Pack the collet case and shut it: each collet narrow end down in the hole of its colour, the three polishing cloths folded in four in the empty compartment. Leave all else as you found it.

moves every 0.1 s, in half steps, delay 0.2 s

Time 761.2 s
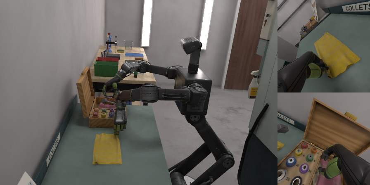C520 R460656650501598479400500497029t515525624i524569625m506568625r490540566l479539559e513621732 L479688585500600498495502600000t516452624i523448626m507453625r490459558l478460553e521611556

Lr499499498
Li493517492m498515490
hold
Lt503470484i493516492
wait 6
L503494499500508500500t503472485m498514491
L503488499500516500500t502485492i497505497m500504495r500501502l500500501
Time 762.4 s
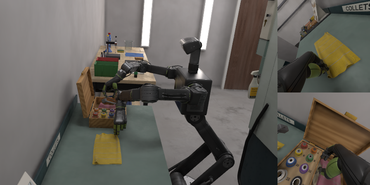C520 R460656650501598479400500497029t515525624i524569625m506568625r490540566l479539559e513621732 L479688585500600498495502600000t516451624i525452625m506454625r490457556l478459551e521611556

L502486501499526502500t500509499i500490501m501486502r500502506l500501503
L503488504499534502500t499523501i500484501m500479501r500501506l501502505
L503492504499538502500t499523502i499483500m501482501r500501504l501501504
L501492503499538502500t499520502m500488500r500500502
L501494503502538501500r500500502l500500502
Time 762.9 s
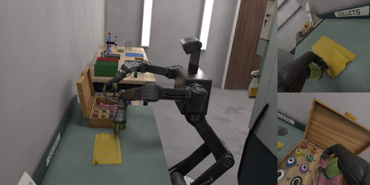C520 R460656650501598479400500497029t515525624i524569625m506568625r490540566l479539559e513621732 L479685585499600497517503598008t516462623i525440626m507439626r490459562l478460555e524608553

L501496503502538501500m499498500r500500502
L501496503499538502500r500500502l500500502
L503498504501538503500r500500502
L503498504501538503500
L502498501501538503500r500501501
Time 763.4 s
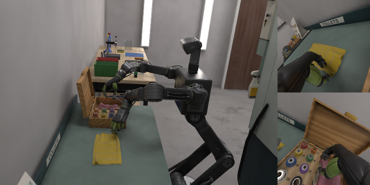C520 R460656650501598479400500497029t515525624i524569625m506568625r490540566l479539559e513621732 L479685586497600498551503586029t515475624i524431626m506431625r490459565l478460558e528606546

L501498503502538501500l501501501e520492476
L503500504500538500500
L501500503499538502500
L501500503500538500500
L501502503500538500500
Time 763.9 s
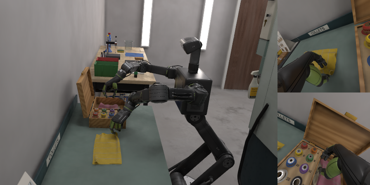C520 R460656650501598479400500497029t515525624i524569625m506568625r490540566l479539559e513621732 L479685587496600501579503562029t515475624i524431626m506431625r490460566l479461559e534604540

L501504503502536501500
L502506501502532501500e520518476
L504508502500528500500e517526477
L503512504500520500500e510522485
L501512503500510500500
